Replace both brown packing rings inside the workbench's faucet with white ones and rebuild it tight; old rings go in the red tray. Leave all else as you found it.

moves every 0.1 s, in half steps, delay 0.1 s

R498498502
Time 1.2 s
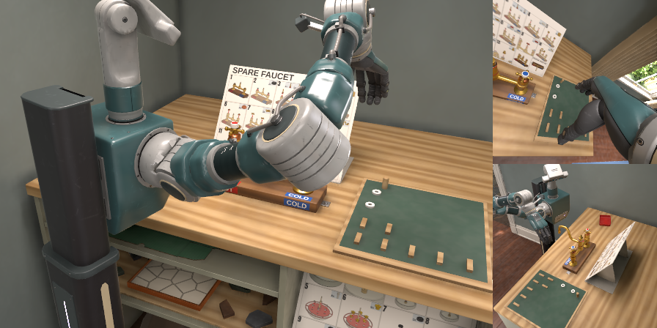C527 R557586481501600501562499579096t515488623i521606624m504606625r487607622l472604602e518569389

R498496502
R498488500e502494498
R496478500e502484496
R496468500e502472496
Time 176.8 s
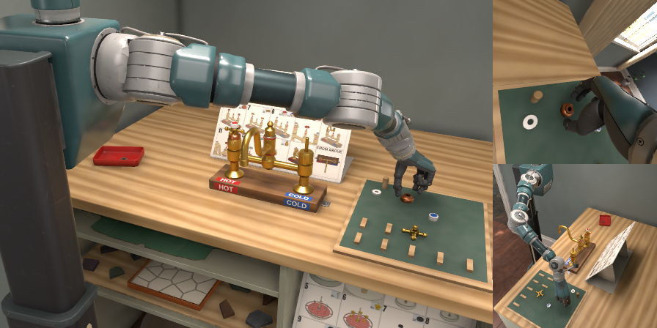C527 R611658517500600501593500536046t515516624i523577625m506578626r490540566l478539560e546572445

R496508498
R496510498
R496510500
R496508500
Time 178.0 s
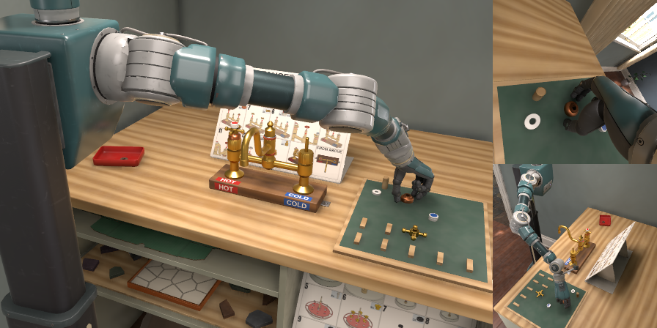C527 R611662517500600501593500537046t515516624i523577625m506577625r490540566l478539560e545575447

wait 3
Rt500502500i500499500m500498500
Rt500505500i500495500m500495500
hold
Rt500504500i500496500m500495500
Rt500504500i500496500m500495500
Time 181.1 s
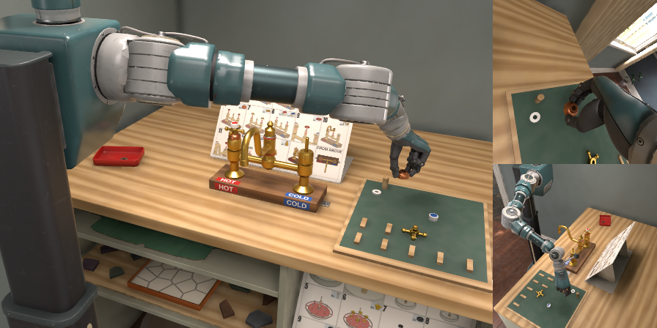C527 R601641517501600501593499536027t516525624i524567625m506567625r490542556l478542551e547565433

R409446505
R407452504
R407452504
R405454504
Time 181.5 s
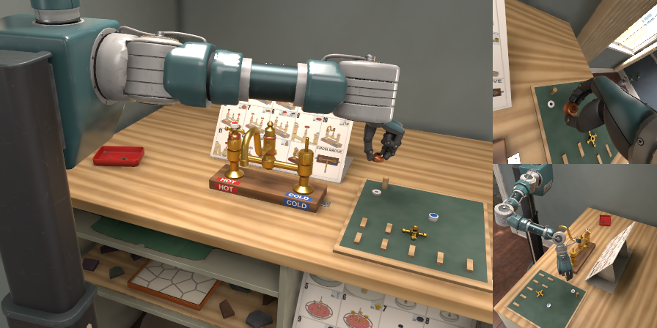C527 R585631518501600501593499536027t516525624i524567625m506567625r490543556l478542551e547562428

R405456504
R403460506
R403460506
R403462506
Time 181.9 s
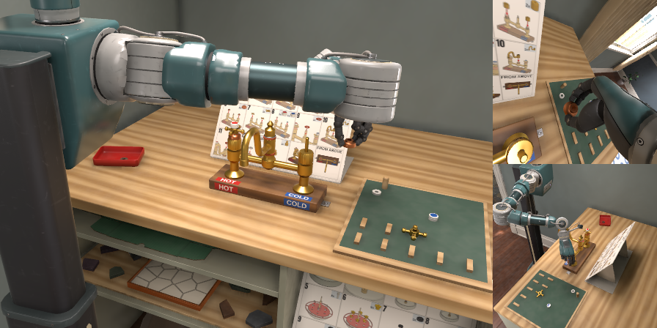C527 R565622519501600501593499536027t516525624i524567625m506567625r490543556l478542551e547561427

R403466504
R413476503e503498526
R431488503e501498526
R457500504e502498516
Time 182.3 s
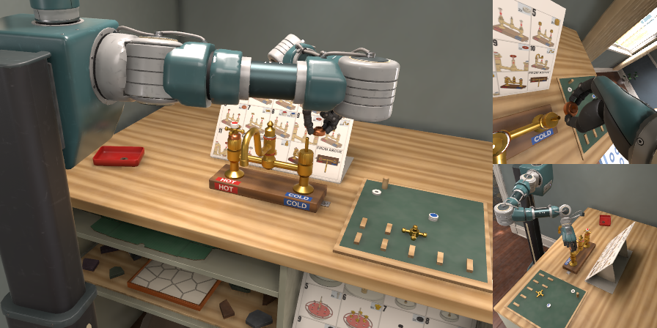C527 R546615520501600501593499536027t516525624i524567625m506567625r490543556l478542551e547561431

R482512500
R494510497
R498504498
hold
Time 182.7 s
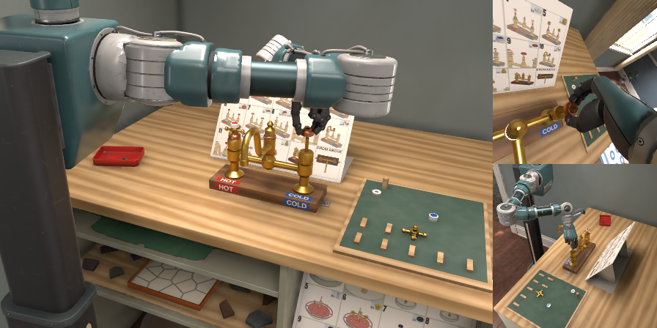C527 R541616520500600501593500536027t516525624i524567625m506567625r490543556l478542551e547561433

hold
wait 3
R498500500
hold
hold
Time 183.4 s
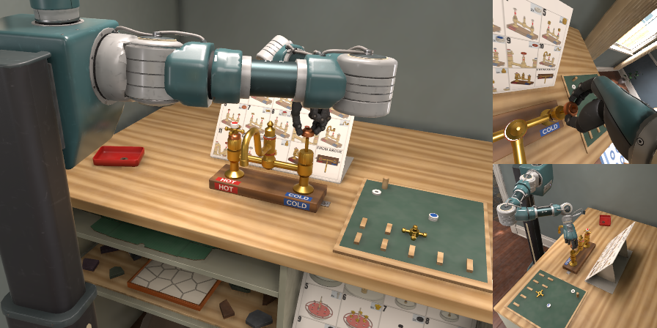C527 R541617520500600501593500536027t516525624i524567625m506567625r490543556l478542551e547561433

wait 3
R498500498
R498502498
R496504498
hold
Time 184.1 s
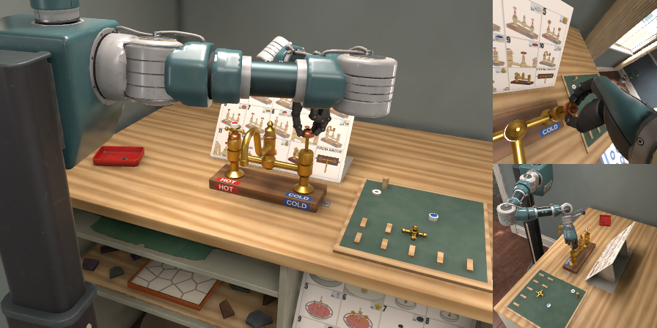C527 R541617520500600501593500536027t516525624i524567625m506567625r490543556l478542551e547561433

R496502500
R498502500
R498504498
R496506498
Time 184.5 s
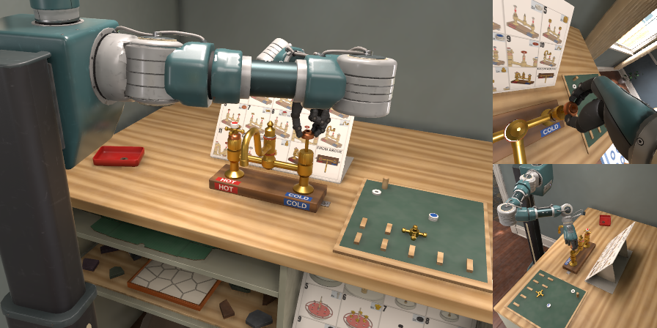C527 R541618520500600501593500537027t516525624i524567625m506567625r490543556l478542551e547562433

R496508498
R496508500
R498508500
R498508498t499509498
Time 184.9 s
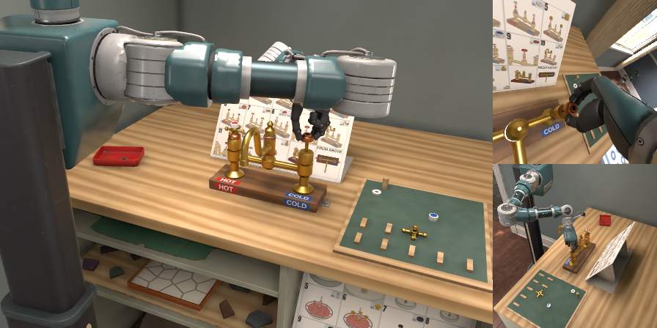C527 R541621521500600501593500537027t516525624i524567625m506567625r490543556l478542551e547562434

R498508498
R496508498
R496508500
R496508500
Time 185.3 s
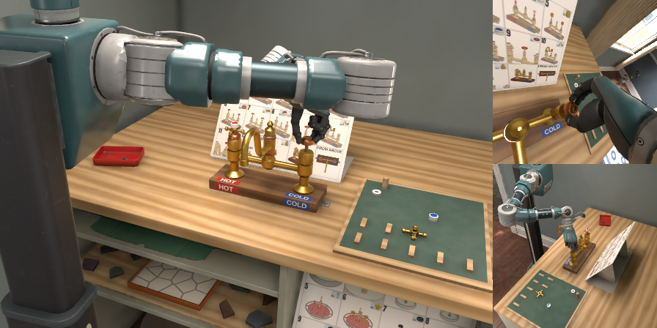C527 R541623520500600501593500537027t515525624i524567625m506567625r490543556l478542551e547562434

R498508498
R498508498
R498508498
R496508498
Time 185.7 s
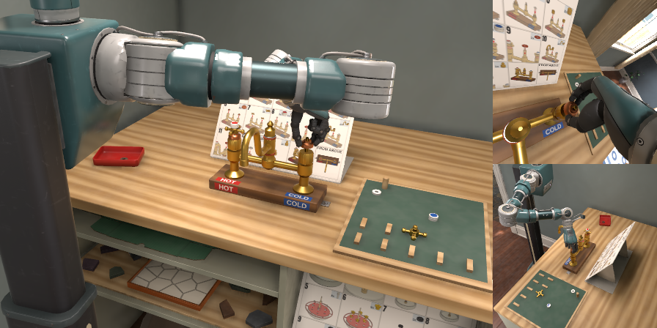C527 R541625520500600501593500536027t515525624i524567625m506567625r490543556l478542551e547563434

R496508498
R496508500
R498508500t501509498m500494498
R498506500
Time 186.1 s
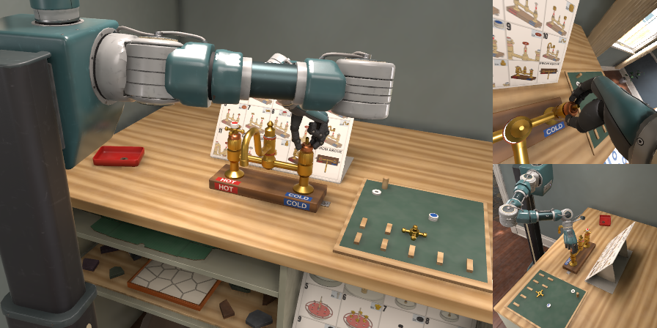C527 R541627520500600501593500537027t515525624i524567625m507567625r490543556l478542551e547563435

R496504498
R496502498
hold
hold
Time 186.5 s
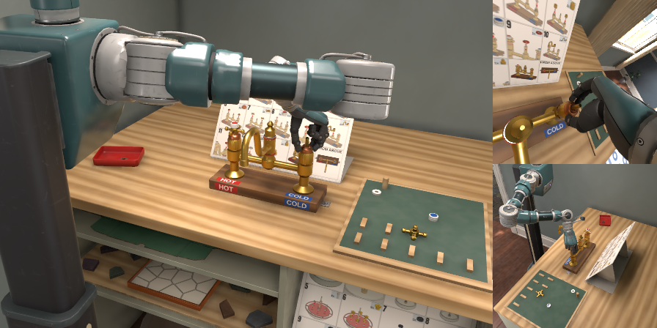C527 R541628520500600501593500537027t515525624i524567625m507567625r490543556l478542551e547564435

Rt501508499m500495499
Rt500503500i500499500m500498500
Rt500499500i500501500m500501500
hold
Rt500499500i500502500m500502500
